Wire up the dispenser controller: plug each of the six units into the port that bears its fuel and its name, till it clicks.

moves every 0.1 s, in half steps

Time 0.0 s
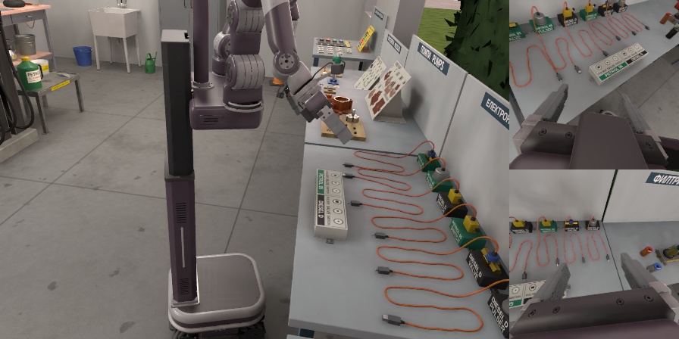C529 R559588461569564466480472406094e501497519 L557627613547563438422496437094e525522648

R498498500 L498498500
B500500498
B500502493
B500503487
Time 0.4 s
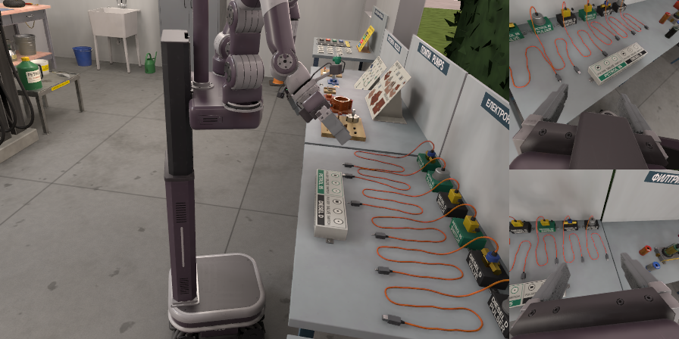C529 R557588459569564465478472406094e501497519 L558627612546563438421496439094e525521647

B500505480
B500506474
B500508467
L499500502 B500509462
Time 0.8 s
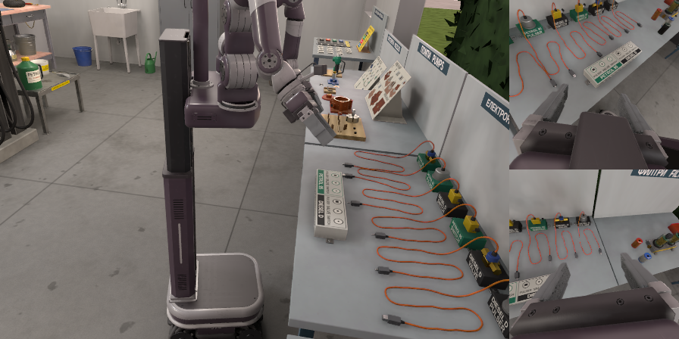C529 R545588455565564459470472409094e495497519 L560627607540563434416496446094e530521645

B499511456
B499512451
B500513445
B501514440
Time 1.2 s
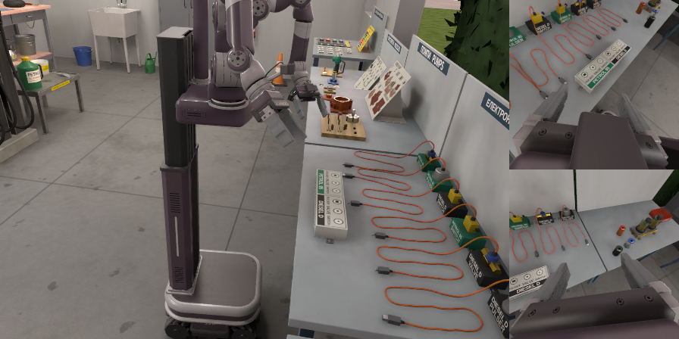C529 R523588450558564449456472415094e484497521 L561627597529563428409496460094e538522640

B500515435
B500516432
R499498503 B500517428
B500518426
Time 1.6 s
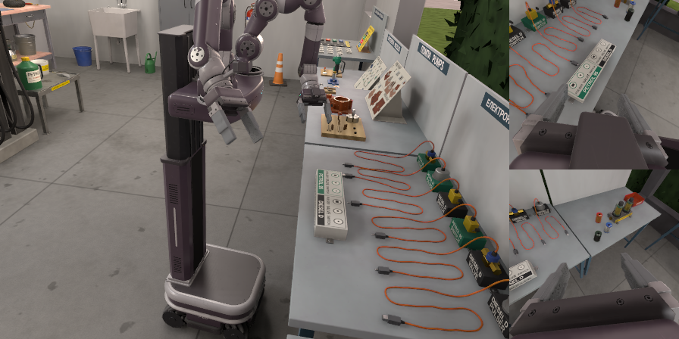C529 R493588448546564438439472426094e470497526 L562627584513563424402496480094e548522632

B500518422
B501518421
B501519419
B500520417
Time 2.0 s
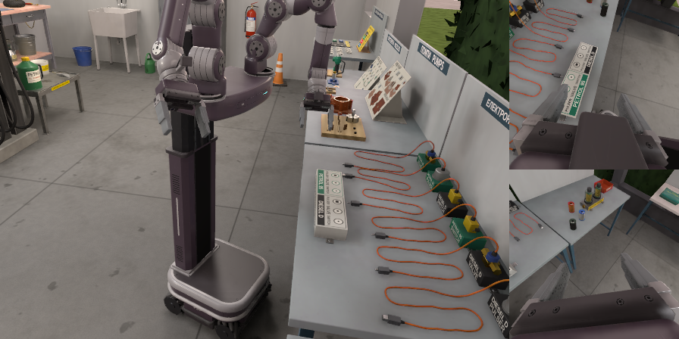C529 R458588455529564429422472443094e456497535 L559627569494563423400496505094e557522619

B500520417
B500520418
B501520418
B501519419
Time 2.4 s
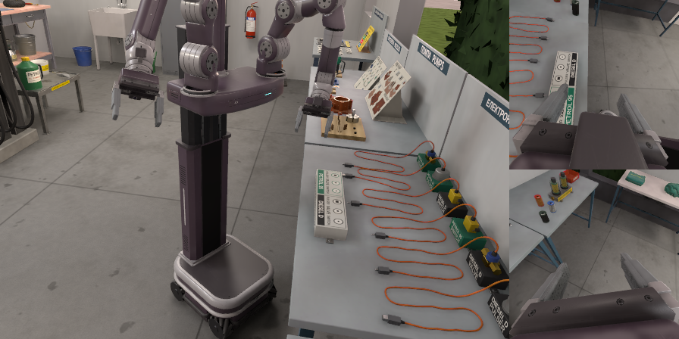C529 R429588468513564424412472462094e443497549 L553627557477563426404496527094e563522604

B500518421
B500518423
B500518426
B500517429
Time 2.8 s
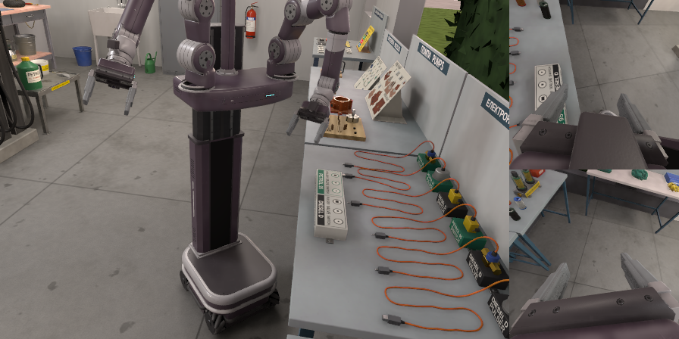C529 R400588491492564423405472487094e435497564 L542627545458563435415496552094e564522589

B500516432
B500515436
B500514440
B500513445
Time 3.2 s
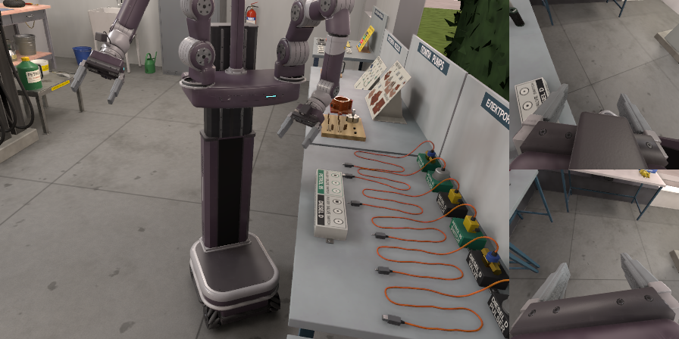C529 R384588511479564426404472504094e431497577 L534627538447563443425496566094e563522576

B500512450
B500510456
B500509462
B500508468
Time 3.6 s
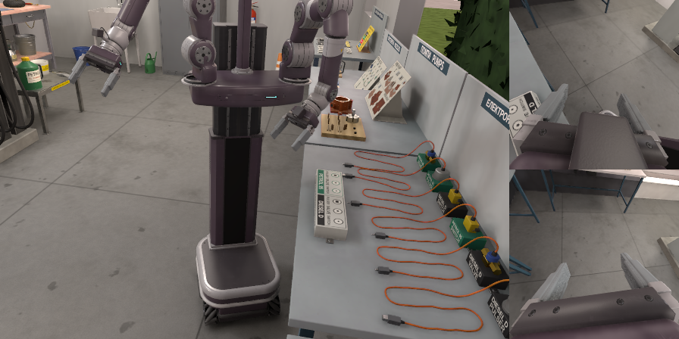C529 R374588529468564430406472518094e430497587 L526627534439563452436496577094e560522568

B500506474
B500505480
B500503487
B500501494
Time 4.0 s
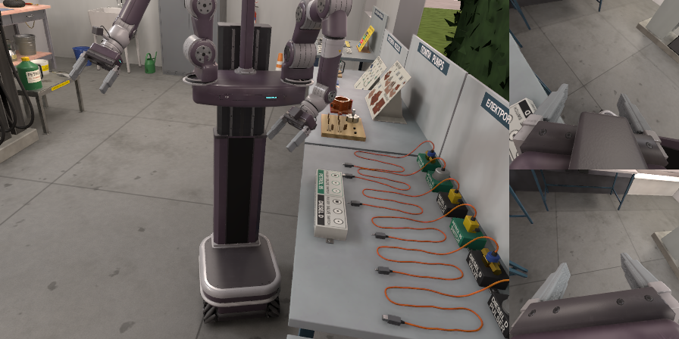C529 R371588536464564432407472523094e430497592 L523627533437563455440496580094e559522564

hold
hold
hold
hold
L502500502
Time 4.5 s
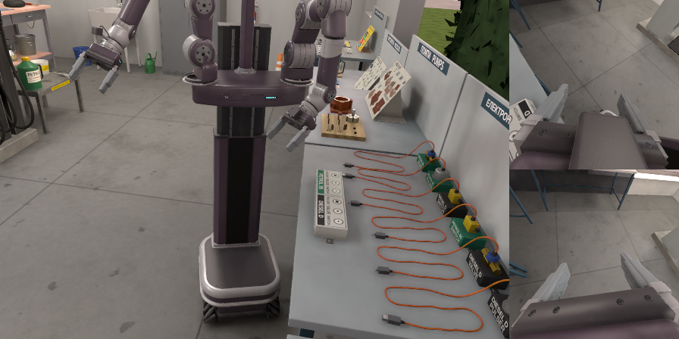C529 R370588536464564432407472523094e430497592 L523627533437563455440496580094e559522564

L517508492502494498500
L549524471508480490500
L591546449514462481500
L640566439523444473500
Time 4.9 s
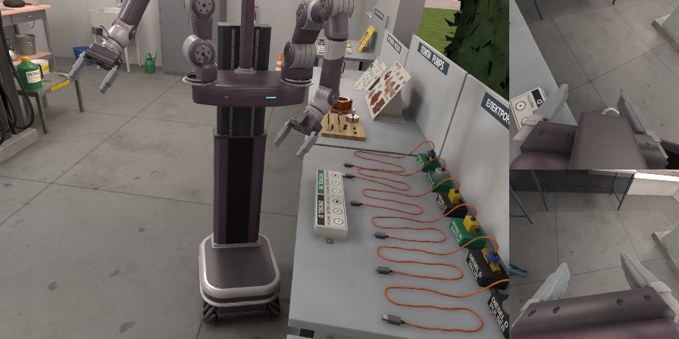C529 R370588536464564432407472523094e430497592 L530631528445568452432497573094e561524563

L684580444532426470500e539528479
L715586464541406473500e548536475
L725586498549392479500e555544478
Re500502500 L709580539553384490500e560548483
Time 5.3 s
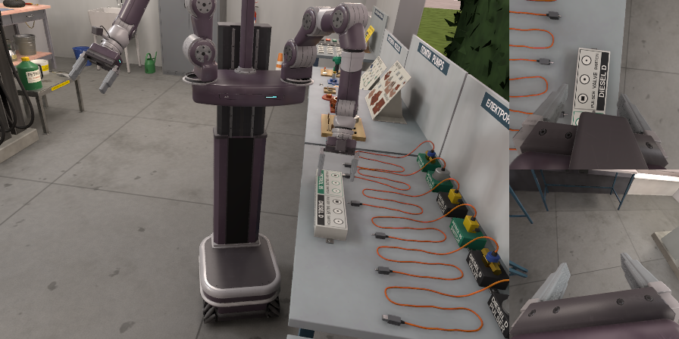C529 R370588536464564432407472523094e430496592 L571650518489588455402499521094e573532558

L675572570554376503500
L625562585550376516500e561558499
L576550578543382529500
L530536555533394538500
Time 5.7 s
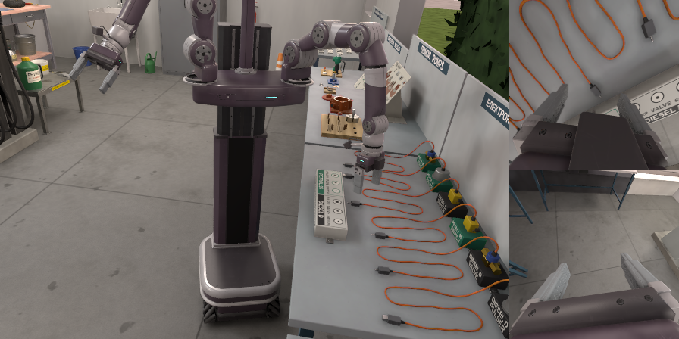C529 R371588536464564432407472523094e430497592 L605667534502600498431501428094e587545557

L500528537525406542500
L485516514517424541500
L479506498508442535500
L482500492502460528500
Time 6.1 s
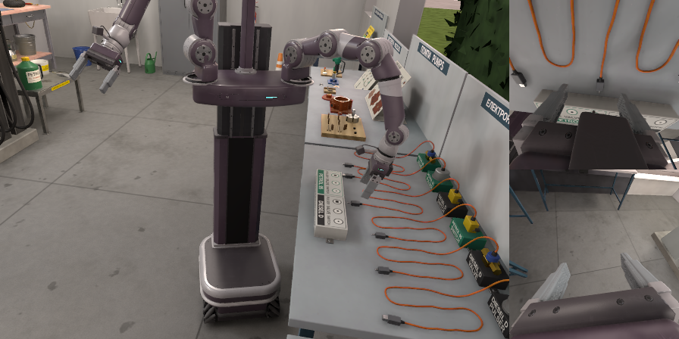C529 R371588536464564432407472523094e430497592 L603671539473596506480501402094e597556560

L490498494499478516500
hold
hold
hold
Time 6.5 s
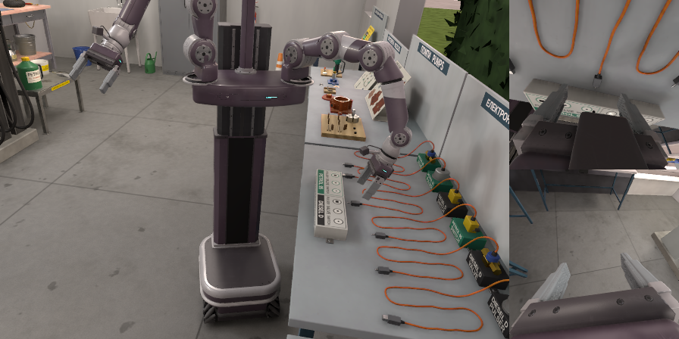C529 R371588536464564432407472523094e430497592 L602671537463593502494500400094e598558561

hold
hold
L498496502
hold
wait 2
